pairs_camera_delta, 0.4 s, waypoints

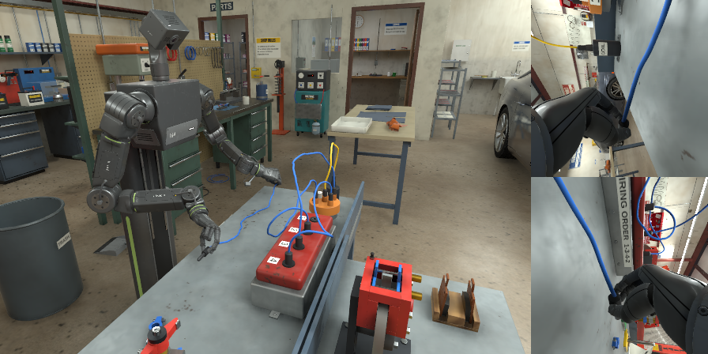R -188 234 1078, -12 91 -40, 91 -6 -41, 11, tips 13 27 104, 20 51 106, 5 51 105, -8 33 49, -18 34 44. L 59 31 1626, 38 42 82, -91 -1 42, 5, tips 13 -26 104, 13 -50 105, 5 -38 53, -8 -35 48, -18 -35 43. Base. Camera 647, -2 -94 -35

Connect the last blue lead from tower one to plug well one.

R: position x=+26 y=-66 z=-31 rotation rx=+7.5 ry=+2.4 rz=-22.2 grip=-11 thumb thumb_x=+2 thumb_y=+17 thumb_z=-6 index index_x=-2 index_y=-10 index_z=-3 middle middle_x=+0 middle_y=-7 middle_z=-3 ring ring_x=-1 ring_y=+2 ring_z=-2 little little_x=+0 little_y=+0 little_z=-1 | L: position x=+20 y=-47 z=-66 rotation rx=-19.8 ry=+7.8 rz=-6.9 grip=-5 thumb thumb_x=+3 thumb_y=-19 thumb_z=-7 index index_x=+3 index_y=+18 index_z=-8 middle middle_x=+0 middle_y=+0 middle_z=+0 ring ring_x=-1 ring_y=-1 ring_z=-1 little little_x=+0 little_y=+1 little_z=+1 | base forward=+0 left=+0 turn_left=+0.0
